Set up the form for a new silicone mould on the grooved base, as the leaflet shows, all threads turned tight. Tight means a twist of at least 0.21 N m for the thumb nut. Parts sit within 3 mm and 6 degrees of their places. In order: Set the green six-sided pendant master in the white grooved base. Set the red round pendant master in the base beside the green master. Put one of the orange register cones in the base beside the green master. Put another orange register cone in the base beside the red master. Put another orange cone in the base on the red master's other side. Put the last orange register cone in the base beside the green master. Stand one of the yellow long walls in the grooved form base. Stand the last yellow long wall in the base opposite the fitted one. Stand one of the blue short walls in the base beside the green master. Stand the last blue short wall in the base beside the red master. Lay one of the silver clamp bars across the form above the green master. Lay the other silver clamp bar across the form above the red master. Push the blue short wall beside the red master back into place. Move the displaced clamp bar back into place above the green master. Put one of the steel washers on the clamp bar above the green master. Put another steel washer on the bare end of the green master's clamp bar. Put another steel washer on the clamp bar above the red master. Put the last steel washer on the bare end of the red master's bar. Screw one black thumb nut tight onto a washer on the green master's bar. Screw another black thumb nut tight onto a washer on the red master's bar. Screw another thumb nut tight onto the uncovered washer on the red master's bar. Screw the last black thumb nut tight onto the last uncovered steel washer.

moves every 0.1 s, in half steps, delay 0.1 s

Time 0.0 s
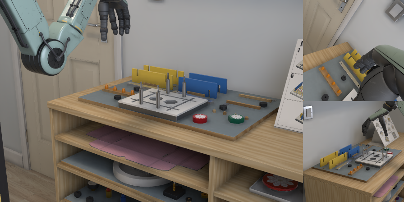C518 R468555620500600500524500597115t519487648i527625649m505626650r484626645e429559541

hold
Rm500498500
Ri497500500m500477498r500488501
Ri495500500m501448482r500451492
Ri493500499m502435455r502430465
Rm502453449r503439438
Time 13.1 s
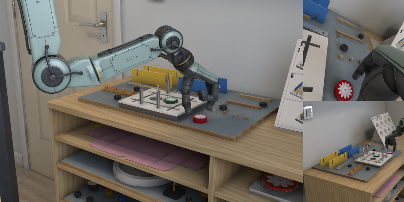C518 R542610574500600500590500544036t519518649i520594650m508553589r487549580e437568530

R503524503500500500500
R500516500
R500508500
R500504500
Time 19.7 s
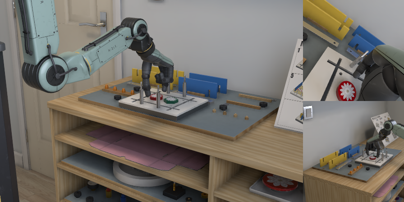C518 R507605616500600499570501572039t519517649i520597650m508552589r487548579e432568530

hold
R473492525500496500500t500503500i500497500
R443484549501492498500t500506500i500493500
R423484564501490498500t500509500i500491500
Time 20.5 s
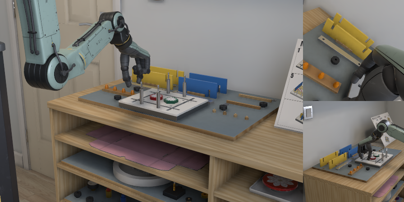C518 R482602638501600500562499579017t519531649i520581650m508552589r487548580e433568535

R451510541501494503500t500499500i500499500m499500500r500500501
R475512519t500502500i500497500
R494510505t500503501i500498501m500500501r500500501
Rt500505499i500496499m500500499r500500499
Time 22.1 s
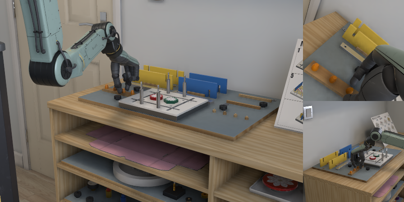C518 R476613648500600500559500581011t520535649i521578650m508552590r487548579e434567540

hold
hold
Rt500502500i500499500
Rt500506500i501495500
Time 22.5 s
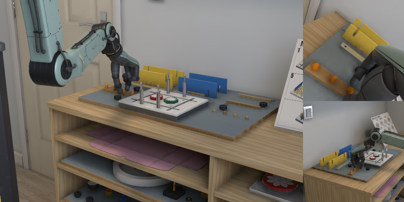C518 R475613648500600500559500581011t520535649i521578650m508552590r487548579e434567540

hold
Rt500505500i501495500
Rt500505500i500495500
Rt500505500i500496500
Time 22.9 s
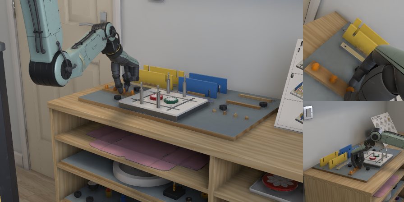C518 R476613648500600500559500581002t520541649i522572650m508552590r487548579e434567540

Rt500501500i500499500
Rt500504498i500496498m500500499
Rt500508497i501492497m500500496r500500497
Rt501511497i502490497r500500496
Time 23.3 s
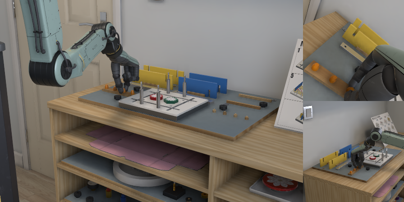C518 R476613648500600500559500581000t519542649i521570650m508552589r487548579e434567540

R500498500t501510497m500500496
R500492500m500500496r500500497
R502484501i501491497m500500496r500500497
R505474497500504500500m500500496r500500497
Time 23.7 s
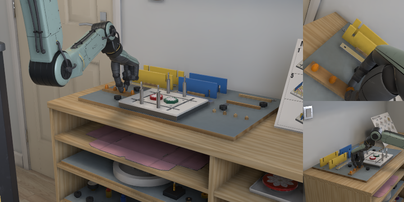C518 R476611648500600500559500581000t519543648i522570650m508552583r487548574e434567540

R511466493499512502500m500500496r500501497
R529460480500526500500t502510497m500500496r500501497
R548458467500542500500
R561464460500554500500m500500497r500501497
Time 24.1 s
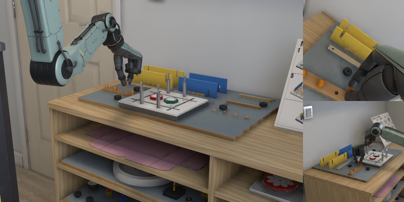C518 R482602643500600501574500567000t519543648i522570650m508553579r487549570e434567541

R568470457498560499500
R571478455498564499500m500501498r500501498
R571484455498564499500
R569488455498562499500m500501499r500502499
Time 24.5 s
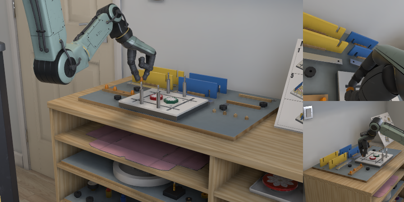C518 R495598634500600501595500532000t519543648i522570650m508553577r487550568e436567544

R571490455498562499500
R571494455498564499500
R571498453498564499500
R571504453498564499500
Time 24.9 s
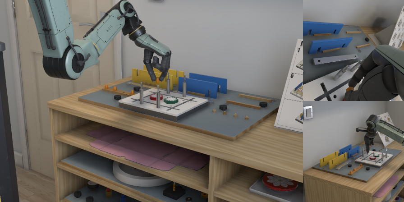C518 R512596623499600501598501478000t519543648i522570650m508554576r487552567e443564552

R569508455498562499500
R568516457498560499500
R563526459498558499500
R548536469498542499500
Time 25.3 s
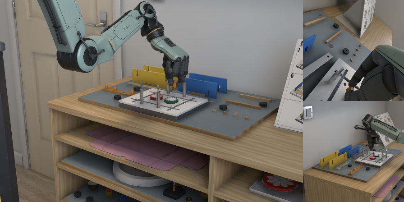C518 R527600613499600501577501436000t519543648i522570650m508554576r487552567e452560560

R529540480498526499500
R511530491498512499500
R503514499
hold
